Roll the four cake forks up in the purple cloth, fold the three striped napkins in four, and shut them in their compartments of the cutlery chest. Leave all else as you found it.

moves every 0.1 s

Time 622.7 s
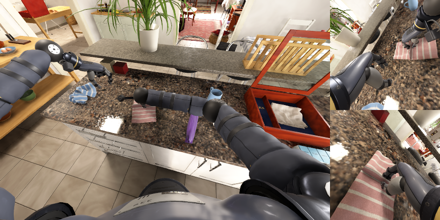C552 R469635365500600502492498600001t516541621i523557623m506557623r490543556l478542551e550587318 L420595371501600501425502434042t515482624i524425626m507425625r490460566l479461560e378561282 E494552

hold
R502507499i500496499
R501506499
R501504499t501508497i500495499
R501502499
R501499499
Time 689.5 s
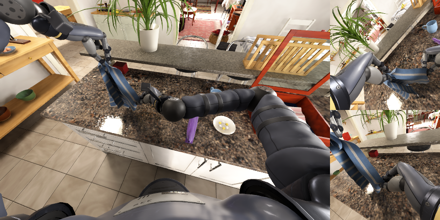C552 R473592337425563518518494598000t516538626i524551626m507549627r490543556l478542551e583572318 L447553350504598518448518417000t513466625i523454624m508450626r490457556l478458551e375546279 E494552

R511492494500501494500 L496502495502510501500
R510493494500501494500 L497503494501510501500
R510493493500500494500e503485502 L496504494501510501500
R510492494500500494500 L497504494501510501500
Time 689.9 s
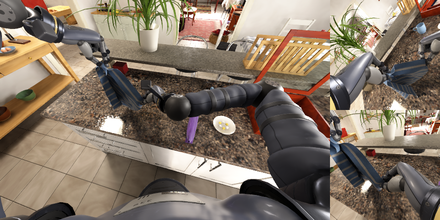C552 R478589334431570518518492598000t516538626i524551626m507549627r490543556l478542551e584567319 L446554348506598520435519426000t513466625i523454624m508450626r490457556l478458551e373548275 E494552

R510491494500500494500 L498505494501510501500
R509490494500501494500 L498506494502509502500
R508489493499500494500 L499507494502509502500
R506488493498500493500 L499507493502510502500
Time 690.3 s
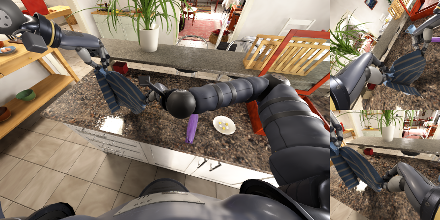C552 R482585332438576518518492598000t516538626i524551626m507549627r490543556l478542551e585561320 L445557345506597522425519437000t513466625i523454624m508450626r490457556l478458551e372550273 E494552

R505488493498500493500 L498507493502510502500
R505488493498500493500e496491503 L498507493501510502500e496501493
R505488493498500493500e495481503 L498507493501510502500
R505488494498500493500 L498507494502509502500
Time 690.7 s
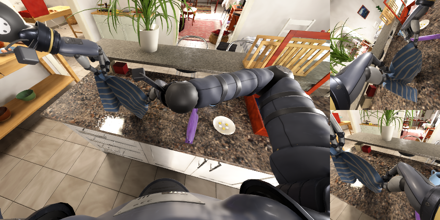C552 R484580329446583516517492598000t516538626i524551626m507549627r490543556l478542551e582554321 L444560342506597523416518449000t513466625i523454624m508450626r490457556l478458551e370552270 E494552

R505488494498500493500 L498508494502509502500
R504486494498500493500 L498506493502510502500
R505487493498500493500 L499507493502510502500
R505488493498500493500 L499507493501510502500e498500496
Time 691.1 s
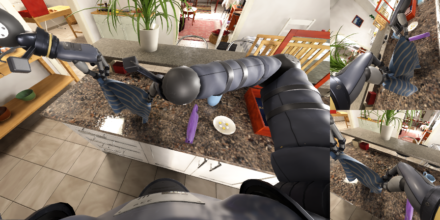C552 R487575326455588513517494598000t516538626i524551626m507549627r490543556l478542551e580547322 L443563339507596525409517463000t512466625i523454624m508450626r490457556l478458551e369554268 E494552

R505488494498500493500 L498507493501510502500
R505488494498500493500e496476498 L498507494502509502500
R505488493498500493500e498470496 L498507494502509502500
R504487493498500493500e498467494 L498507493502510503500
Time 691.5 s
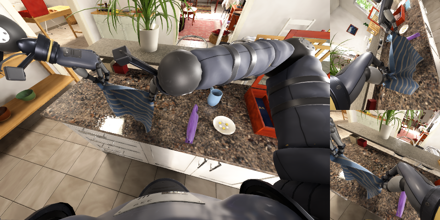C552 R489570323464593511516495599000t516538626i524551626m507549626r490543556l478542551e578537321 L442567337508596527404514476000t512466625i523454624m508450626r490457556l478458551e368555267 E494552

R505487493498500493500e498469493 L498507493502510503500
R505487494498500493500e497474493 L499507493501510502500
R505488494498500493500e498476493 L499507494501509502500
R504491495498500495500e499480493 L498506495501508502500
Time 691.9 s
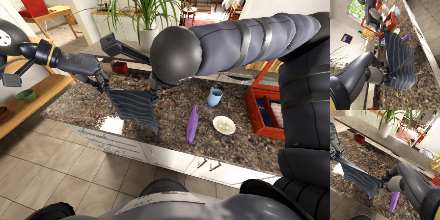C552 R492565320474596508516496599000t516538626i524551626m507549626r490543556l478542551e577525318 L442570334508596528401511491000t512466625i523454624m508450626r490457556l478458551e368557266 E494552

R503493496499500496500e500484494 L498504497501506501500
R502496498e500490496
L499500500
L499500500
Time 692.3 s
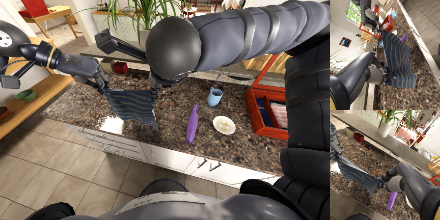C552 R492564319477597507516496599000t516538626i524551626m507549626r490543556l478542551e576520316 L442570333509595528401511495000t513466625i524453624m508450626r490457556l478458551e368557266 E494552

hold
hold
hold
hold
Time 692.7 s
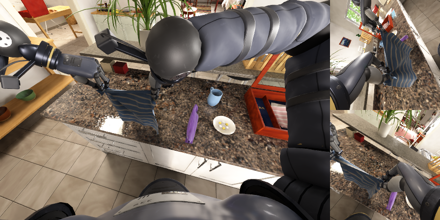C552 R492564319477597507516496599000t516538626i524551626m507549626r490543556l478542551e576520316 L442570333509595528401511495000t513466625i524453624m508450626r490457556l478458551e368557265 E494552

hold
hold
hold
hold
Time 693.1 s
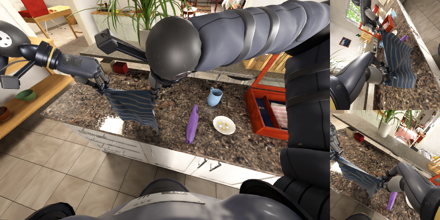C552 R492564319477597507516496599000t516538626i524551626m507549626r490543556l478542551e576520316 L442570333509595528401511495000t513466625i524453624m508450626r490457556l478458551e368557265 E494552

hold
hold
hold
hold
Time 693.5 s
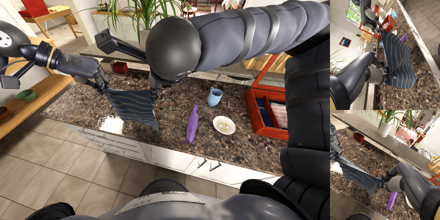C552 R492564319477597507516496599000t516538626i524551626m507549626r490543556l478542551e576520316 L442570333509595528401511495000t513466625i524453624m508450626r490457556l478458551e368557265 E494552

hold
hold
R500503500 L499503500
R500507500 L499507500
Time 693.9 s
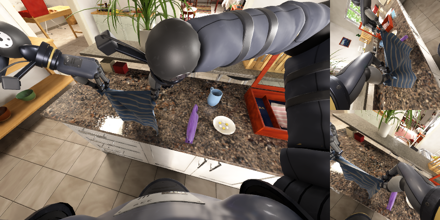C552 R492565319477597507516496599000t516538626i524551626m507549626r490543556l478542551e576521316 L442571333509596528401511495000t513466625i524453624m508450626r490457556l478458551e368557265 E494552

R499512500 L499511501t504481494
R498515501499499501500 L499514501500499501500
R499515504 L500515503
R501514508500500500500 L502514506
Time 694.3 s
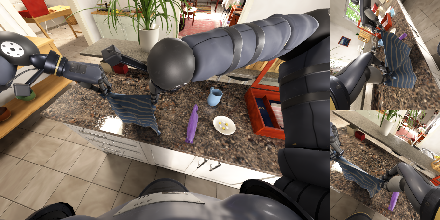C552 R491571321476597506515497599000t516538626i524551626m507549626r490543556l478542551e576524318 L442577334509596528401511494000t513465625i523454624m508450626r490457556l478458551e368559264 E494552

R503513511500500499500 L503512510500499500500
R505511512 L504510511500498500500
R505510513 L504509512499498500500
R505510513500500499500 L504509512499498500500
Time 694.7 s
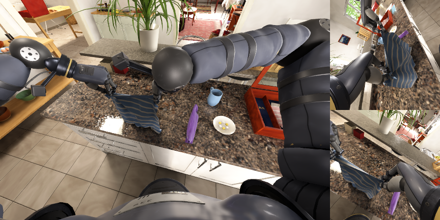C552 R493575326477597506515497599000t516538626i524551626m507549626r490543556l478542551e578528318 L444581339508596527401511492000t513465625i523454624m508450626r490457556l478458551e369561267 E494552

R505510513 L504509512
R505510513 L504509512500498500500
R505509513500500500500 L504509512
R505509512500500499500 L505508512500499500500
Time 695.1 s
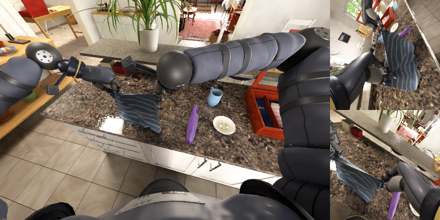C552 R495580331479598506515498599000t516538626i524551626m507549626r490543556l478542551e581532319 L446585344508596527401511490000t513465625i523454624m508450626r490457556l478458551e371563271 E494552

R505510512 L505508512499498500500
R505510513500500499500 L504509512
R505509513 L504509511500499499500
R505509512500500499500e505503499 L504509511500498499500e504501507
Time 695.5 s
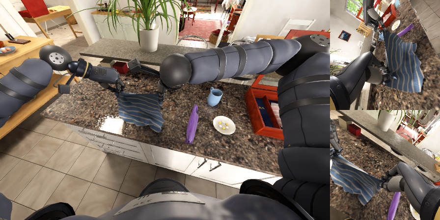C552 R497584337480598505515498599000t516538626i524551626m507549626r490543556l478542551e583535318 L448589349508596526401512488000t513465625i523454624m508450626r490457556l478458551e374565275 E494552

R505509512 L504508512
R505509512500500499500 L504507512500499500500
R505509513 L504509511499499500500
R505509514 L504509512499498500500
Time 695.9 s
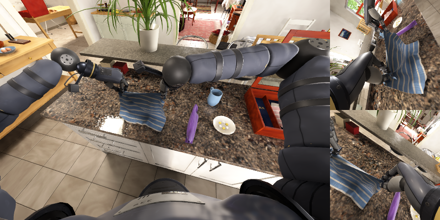C552 R499588343481598505515498599000t516538626i524551626m507549626r490543556l478542551e585537318 L449593354508597525402512485000t513465625i523454624m508450626r490457556l478458551e376566279 E494552

R504510513499500499500 L504509512
R505509512 L504509512500498500500
R505509512500500499500 L504508512
R505509512 L504508512500499500500
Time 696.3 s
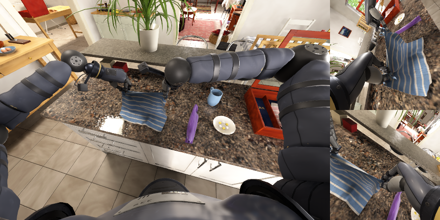C552 R501592348483598504515498599000t516538626i524551626m507549626r490543556l478542551e587540318 L451596360507597525402512483000t513465625i523454624m508450626r490457556l478458551e380567283 E494552

R505510512500500499500 L504509512499498500500
R505510513 L505509511
R505509513e503502499 L504508511500499500500
R504509512500500499500 L504508512500499500500
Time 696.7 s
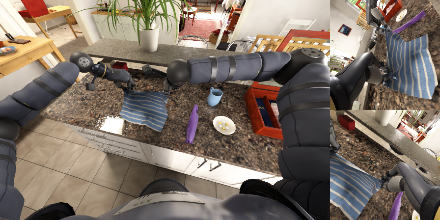C552 R503596354484599504515498599000t516538626i524551626m507549626r490543556l478542551e588542318 L453600365507597524403512481000t513465625i523454624m508449626r490457556l478458551e383569286 E494552

R504509512 L504509512499498499500
R504509511500500499500 L504509511
R503505508 L502505507500499500500
hold
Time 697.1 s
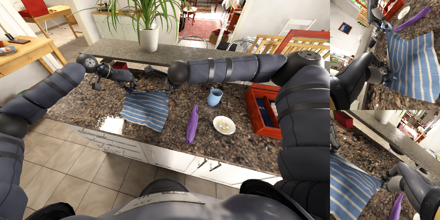C552 R504600358485599504515498599000t516538626i524551626m507549626r490543556l478542551e588543318 L454603368507597523403512479000t513465625i523454624m508449626r490457556l478458551e386571289 E494552

hold
hold
hold
hold
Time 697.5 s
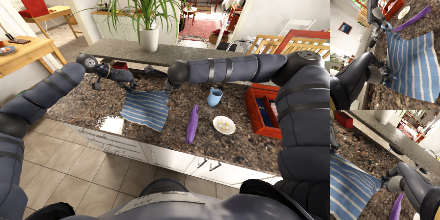C552 R504599358485599504515498599000t516538626i524551626m507549626r490543556l478542551e588543318 L454603368507597523403512479000t513465625i523454624m508449626r490457556l478458551e386571289 E494552

R503504506 L502504505500499500500
R504508511 L504507510
R505510513499500499500 L505509512499499500500
R505510513 L505509512499499500500
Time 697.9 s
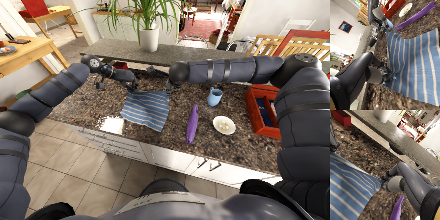C552 R506603362486599503515499599000t516538626i524551626m507549626r490543556l478542551e588545318 L456606372507597522403512477000t513465625i523454624m508449626r490457556l478458551e389572291 E494552

R505509512500500499500 L504509512499498500500
R505509512 L504509512
R504509512500500499500 L504509511500498500500e509500508
R504509513 L504509512
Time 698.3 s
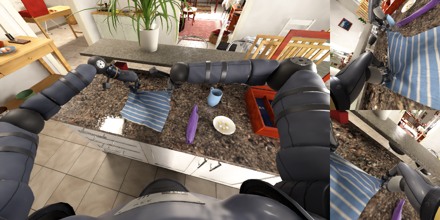C552 R508607368487599503515499599000t516538626i524551626m507549626r490543556l478542551e588548319 L458610377506597521404512475000t513465625i523454624m508449626r490457556l478458551e393573295 E494552

R505509513500500499500 L504508512500499499500
R505510512 L504509512499499499500
R505510512500500499500 L505508512499498500500
R505509513e498502501 L504508512
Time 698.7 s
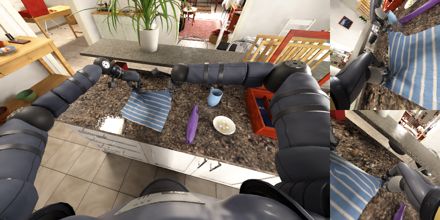C552 R510611373489599503515499599000t516538626i524551626m507549626r490543556l478542551e588550319 L460614383507598520405512473000t513465625i523454624m508449626r490457556l478458551e398574298 E494552

R505509513500500499500e498502501 L504508511500498500500
R505509512e498503501 L504509511
R504509512e498505501 L504509512500499500500
R505509513500500499500e498505501 L505508512499498500500
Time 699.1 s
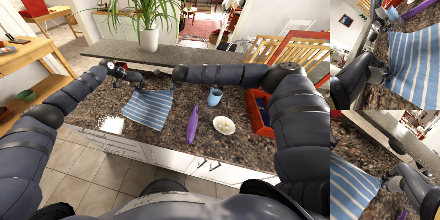C552 R512616379490599502515499599000t516538626i524551626m507549626r490543556l478542551e587552319 L462618388507598520405512471000t513465625i523454624m508449626r490457556l478458551e404575301 E494552

R506508513e498504501 L505506513500497499500
R507507513e499503501 L505506513501496499500
R507506513 L506505512501495499500
R507505514 L506505512501495499500
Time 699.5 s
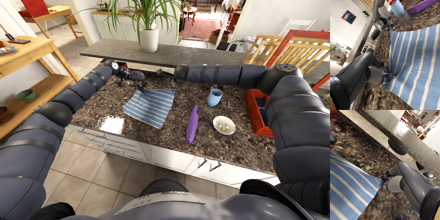C552 R515619385490600502515499599000t516538626i524551626m507549626r490543556l478542551e586553320 L464621393507598521407514465000t513465625i523454624m508449626r490457556l478458551e409576304 E494552

R507505514 L507505512501495499500
R507506514 L507505513501495499500
R507506514 L507504513501494498500
R507506514 L507504513501494498500
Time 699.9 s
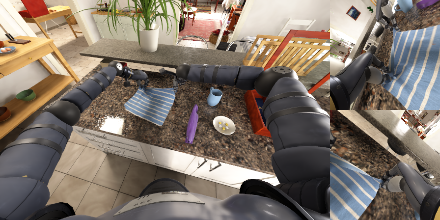C552 R518621391490599502515499599000t516538626i524551626m507549626r490543556l478542551e585555320 L467623399508597522411517458000t513465625i523454624m508449627r490457556l478458551e415576306 E494552

R507506513 L506505512501494499500
R507506513 L507505512502495499500
R507506513 L507504513502495499500
R507505514 L507505513501495498500
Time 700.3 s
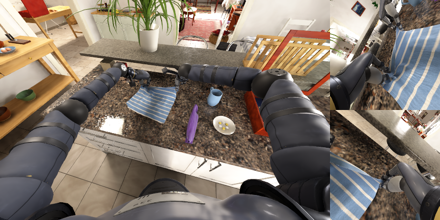C552 R521624397490600502515499599000t516538626i524551626m507549626r490543556l478542551e584557320 L471625405508597524415519451000t513465625i523454624m508449627r490457556l478458551e421577308 E494552

R506505514 L507504513501494498500
R506505513 L506505512501494499500
R505505510e496500501 L505503510501496499500
R504503507 L504502507501497499500
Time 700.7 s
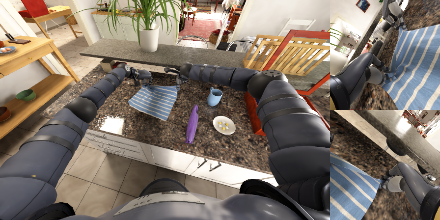C552 R523626402490599502515499599000t516538626i524551626m507549626r490543556l478542551e581559321 L473627409508596526419522445000t513465625i523454624m508449627r490457556l478458551e428577310 E494552

R502501504
hold
hold
L500500500
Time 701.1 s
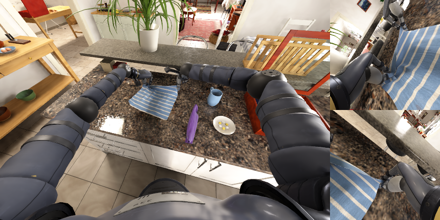C552 R524626403490599502515499599000t516538626i524551626m507549626r490543556l478542551e581559321 L473627410508596526420522445000t513465625i523454624m508449627r490457556l478458551e429577310 E494552

hold
R501500500
hold
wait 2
R502500500 L502500500
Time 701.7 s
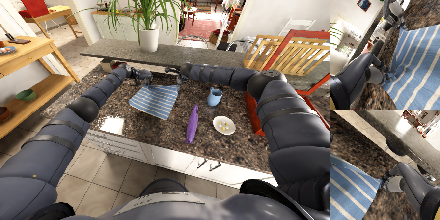C552 R524626403490599502515499599000t516538626i524551626m507549626r490543556l478542551e581559321 L473627410508596526420522445000t513465625i523454624m508449627r490457556l478458551e430577310 E494552

R505500501 L504500500501500500500
R508500502 L507500501
R510501503 L509501501501500500500
R510501503 L510501501
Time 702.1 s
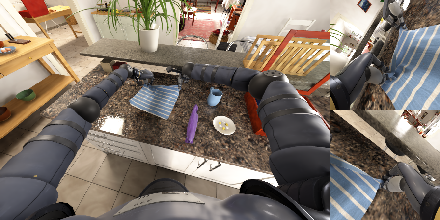C552 R527627403490600502515499599000t516538626i524551626m507549626r490543556l478542551e583559321 L476627410508596527420523445000t513465625i523454624m508449627r490457556l478458551e431577311 E494552

R510501502 L510501501501500500500
R510500502 L509501501
R510500503 L510501500501500499500
R511500503 L510501500502500499500
